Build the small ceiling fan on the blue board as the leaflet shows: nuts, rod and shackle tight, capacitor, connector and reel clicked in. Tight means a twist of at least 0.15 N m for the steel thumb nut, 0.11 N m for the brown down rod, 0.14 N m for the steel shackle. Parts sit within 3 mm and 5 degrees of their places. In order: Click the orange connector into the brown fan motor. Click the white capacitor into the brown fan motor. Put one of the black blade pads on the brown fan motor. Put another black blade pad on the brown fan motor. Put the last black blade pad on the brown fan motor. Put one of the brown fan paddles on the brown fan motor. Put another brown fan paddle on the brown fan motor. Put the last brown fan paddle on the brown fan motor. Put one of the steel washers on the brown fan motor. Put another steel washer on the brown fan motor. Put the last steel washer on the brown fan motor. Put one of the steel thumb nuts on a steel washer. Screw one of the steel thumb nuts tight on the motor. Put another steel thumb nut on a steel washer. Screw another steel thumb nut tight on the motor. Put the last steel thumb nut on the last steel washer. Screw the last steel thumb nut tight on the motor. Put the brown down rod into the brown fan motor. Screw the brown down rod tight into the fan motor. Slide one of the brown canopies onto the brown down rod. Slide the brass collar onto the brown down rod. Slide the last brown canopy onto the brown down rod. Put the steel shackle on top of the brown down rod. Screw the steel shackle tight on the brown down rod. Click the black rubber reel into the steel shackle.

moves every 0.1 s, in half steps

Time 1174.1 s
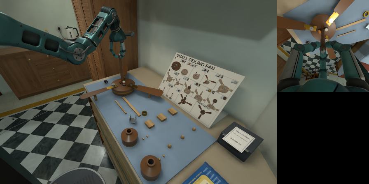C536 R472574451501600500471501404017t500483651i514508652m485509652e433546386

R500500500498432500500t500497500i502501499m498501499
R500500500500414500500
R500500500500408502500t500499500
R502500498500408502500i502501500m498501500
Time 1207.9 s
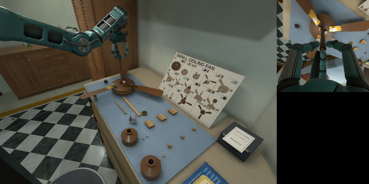C536 R471575451501600500548499412023t500480652i517510651m482510652e440537387

R502498500500412502500t500498501i502501501m499501501
R500498500500418502500i502501501
R500498500500442500500
hold
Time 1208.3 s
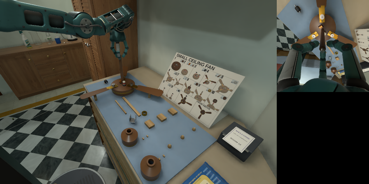C536 R472575451500600500588500453027t500478653i519511652m481511653e445521392

R500500500500496500500
R500500500
Rt500501500i499500500m501499500
Rt500505500i496498500m505497500
R500500500500504500500t500505500
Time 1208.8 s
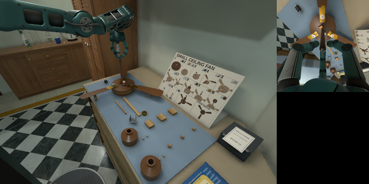C536 R472575451500600500588500453026t500479653i518511652m482511653e445520392

Rt500505500i496498500m505497500
R500500500500504500500t500504500i496498500m504498500
R500500500500508500500t500505497i494497497m507496496
R500502500500514500500t500510494i488493493m514492491
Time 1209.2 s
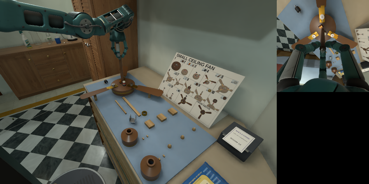C536 R471575451500600500586500449016t500484653i514508652m486508653e445522392

R500502500500536500500t500513493i486492491m517490489
R500502500500566500500
R500500500500586500500t500514493i484491490m518489488
R500500500500592500500t500517491i480489487m522487485
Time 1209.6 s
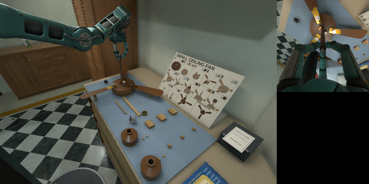C536 R471575451500600500557500418013t500485652i513507651m487507652e442535388

R500502500500590500500t500519489i478487484m525486482
R500500500500590500500t500521488i476486483m526485481
R500500500500592498500
R500500500500590498500t500521488i475486482m527484480
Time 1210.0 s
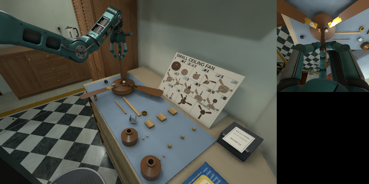C536 R472575451500600500494500400013t500485651i513507651m487507652e435544385

R500500500502564500500
R500500500502528500500
Rt500517490i479488486m523486484
Rt500514493i483490490m519489488
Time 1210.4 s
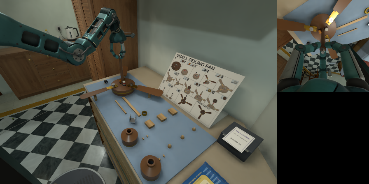C536 R472575451500600501466501406013t500485651i513507651m487507652e432547385

Rt500513493i485491491m517490489
Rt500506497i493496496m508495495
R500498500498496500500t500500499i499500500m501500500
R500498500498492500500t500499500i501500500m499500500
R500498500500488500500t500499500i501501500m499501500
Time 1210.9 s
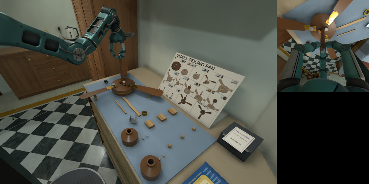C536 R471575451500600500469500405017t500483652i514508652m485508652e433546386

R500500500500464500500t500498500i501501499m499501499
R500500500500432500500t500497499i502501499m498501499
R502500500500412500500t500498500
R502500500500408500500i502501500m498501500
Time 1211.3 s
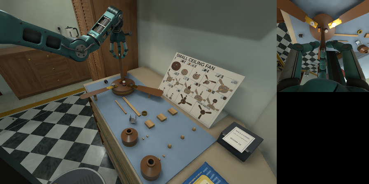C536 R471575451501600500520499402021t500481651i516509651m484509651e437543386

R502500500500408502500t500498501i502501501m497501501
R500498500500410502500i502501501
R500498500500412500500t500498501
R500500500500416500500i502501501
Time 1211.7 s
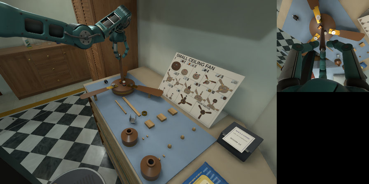C536 R472575451501600500576499435026t500479652i518510652m482511652e443531389

R500500500500434502500t500499500
R500498500502466502500
hold
hold
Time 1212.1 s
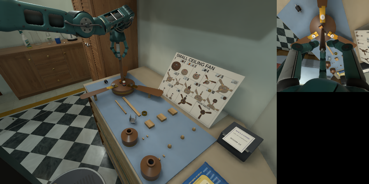C536 R472575452500600501588500453027t500478652i519511652m482511652e445520392

hold
R500500500500502500500t500504500i496498500m504498500
R500500500500504500500
R500500500500506500500t500504500i496498500m504498500
R500500500500506500500t500504500i496498500m504498500
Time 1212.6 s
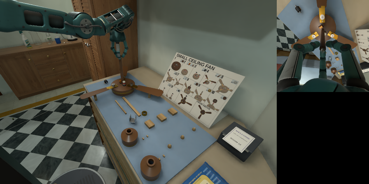C536 R472575451500600501587500451019t500482652i516509652m485509652e445522391

R500502500500508500500t500501500i499500500m501500500
R500502500500516500500t500507497i491495495m509495495
R500502500498546500500t500511494i485491491m516491490
R500502500500574500500t500515492i481489488m520489487
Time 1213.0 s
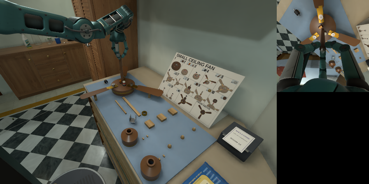C536 R472575451500600500577500437014t500484652i513507651m487508652e444527390

R500502500500588500500t500515492
R500500500500592500500t500517491i479488486m522487485
R500500500500592500500t500519489i477487484m525486483
R500500500500590498500t500521487i474485481m527484480
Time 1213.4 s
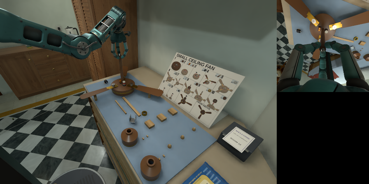C536 R472575451500600500523500403013t500485651i512507651m487507651e438541386

R500500500500592498500
R500500502500586500500
R500500502500554500500t500521488
hold
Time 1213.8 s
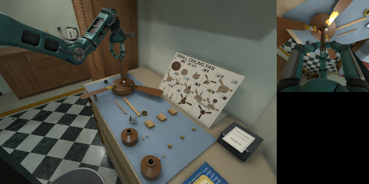C536 R471575451500600500467500406012t500485651i512507651m487507651e433546386

hold
Rt500519490i477487484m524486483
Rt500515492i481489488m520488487
R500498500500498500500t500505498i493496497m507496497
R500498500500496500500t500499500i501500500m499500500
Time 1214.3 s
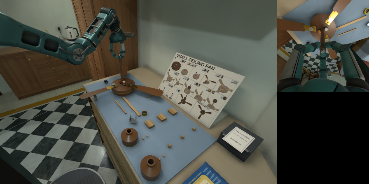C536 R471575451500600500466500406014t500484652i513507652m487508652e432546386

R500498500500490500500
R500500500500482500500t500499499i501501499m499501499
R500500500500454500500t500498499i501501499m499501499
R500500500500426500500i502501500m498501500
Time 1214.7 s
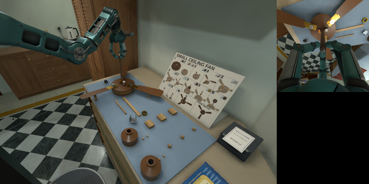C536 R471575451501600500491500400019t500482651i515509651m485509651e434545385

R502500500500410500500t500498500
R502500500500408502500t500500501
R502500500500408502500t500499500i502501500m498501500
R500498500500410500500t500498501i502501501m498501501
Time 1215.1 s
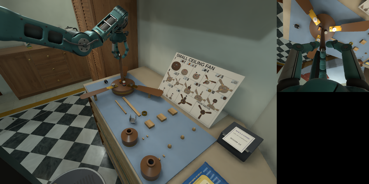C536 R472575451500600500555500416022t500481651i517510651m483510652e440537387

R500498500500414500500i502501501m498501501
R500500500500420500500t500498501i502501501
R500500500500442500500m499501500
R500498500500474502500
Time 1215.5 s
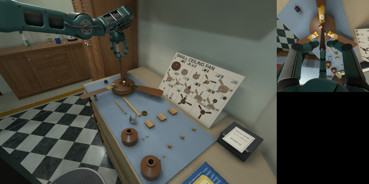C536 R472575451500600500588500453026t500478652i519511652m481511652e445522392

hold
R500500500500500500500
hold
Rt500504500i496498500m504498500
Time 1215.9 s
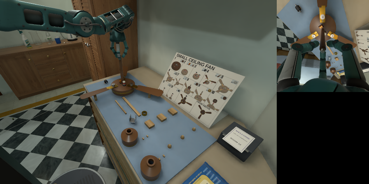C536 R471575451500600500588500453027t500478652i519511652m481511652e445520392

R500500500500504500500
R500500500500506500500t500504500i496497500m504498500
Rt500504500i496497500m504498500
R500500500500506500500t500501499i498499499m501499499
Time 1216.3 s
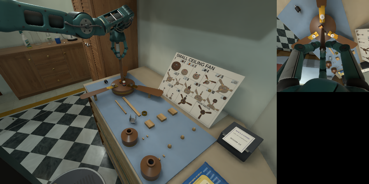C536 R471575452500600500587500451017t500483652i514508653m485509653e445521392

R500500500500512500500t500508496i490494494m510494494
R500502500500534500500t500516491i479488486m521488486
R500502500500564500500t500522488i473484480m528484480
R500500498500584500500t500521488
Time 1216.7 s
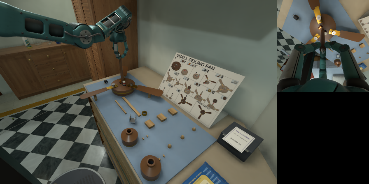C536 R472575452500600500566500424012t500485651i512507651m487508651e443530389

R500500498500590500500
R500500500500592500500
R500500500500592500500
R500500498500590500500
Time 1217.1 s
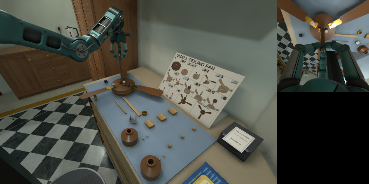C536 R472575451500600500512500401012t500486651i512507651m487508651e437543385

R498500500500590498500
R498500500500568498500
R498500500500532500500
hold
